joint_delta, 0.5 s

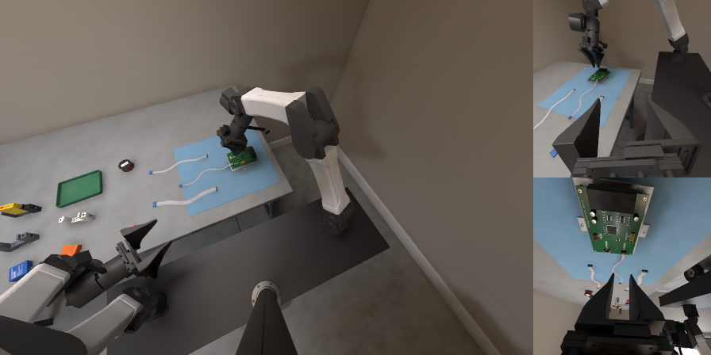R joints 22 35 78 53 59 -65, 468 -80 896, 0 56 -83, -100 0 0, 26. L joints -35 -18 155 81 22 51, 210 197 1006, 35 -89 -30, -93 -37 1, 75. Camera 13 -25 1488, 44 -19 -88, -39 -92 0

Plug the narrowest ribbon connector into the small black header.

R466481478562495464499
